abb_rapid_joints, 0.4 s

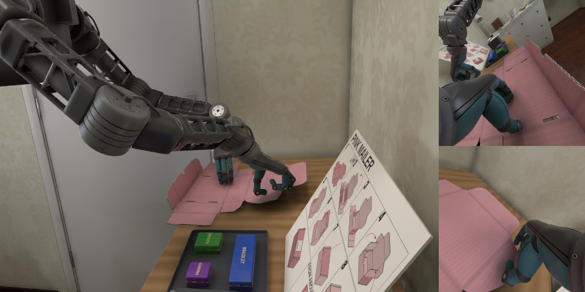R joints 44 26 -74 77 14 -55 69, 606 -110 860, 4 0 -100, 100 -3 4, 24, tips 17 21 106, 16 76 109, 6 44 74, -10 40 66. L joints 25 27 -42 75 75 -67 -80, 485 127 836, 4 -3 -100, 10 99 -3, 50, tips 15 -15 124, 20 -83 125, 4 -77 125, -12 -80 122. Torso joints 658. Base. Camera 397 -1002 1283, 7 96 -28, 99 -10 -7
T_ROB_R: MoveAbsJ [44.3,26.0,-74.4,76.7,14.5,-54.8,68.6], vmax, fine, tool0;
T_ROB_R: g_MoveTo 24.1;
T_ROB_R: Set_thumb [16.6,20.5,106.3];
T_ROB_R: Set_index [16.0,75.7,108.7];
T_ROB_R: Set_middle [6.2,43.5,74.4];
T_ROB_R: Set_ring [-9.8,40.2,66.1];
T_ROB_L: MoveAbsJ [25.3,27.2,-42.2,74.9,75.1,-66.7,-80.4], vmax, fine, tool0;
T_ROB_L: g_MoveTo 49.9;
T_ROB_L: Set_thumb [14.8,-14.9,124.5];
T_ROB_L: Set_index [20.4,-82.6,124.8];
T_ROB_L: Set_middle [4.5,-77.0,124.9];
T_ROB_L: Set_ring [-12.2,-80.2,121.7];
Set_torso [658.0];
Set_base [0.0,0.0,0.0];

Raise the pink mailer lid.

T_ROB_R: MoveAbsJ [41.8,29.2,-75.1,88.5,3.7,-62.2,78.5], vmax, fine, tool0;
T_ROB_R: g_MoveTo 9.0;
T_ROB_R: Set_thumb [16.5,21.3,105.7];
T_ROB_R: Set_index [18.0,65.2,104.7];
T_ROB_R: Set_middle [6.3,43.5,74.5];
T_ROB_R: Set_ring [-9.8,40.2,66.2];
T_ROB_L: MoveAbsJ [24.5,26.8,-43.0,73.5,74.0,-65.7,-81.0], vmax, fine, tool0;
T_ROB_L: g_MoveTo 48.7;
T_ROB_L: Set_thumb [14.7,-15.4,124.9];
T_ROB_L: Set_index [20.8,-80.4,125.4];
T_ROB_L: Set_middle [4.3,-78.8,125.6];
T_ROB_L: Set_ring [-12.1,-80.4,121.7];
Set_torso [656.8];
Set_base [-0.1,0.1,0.0];
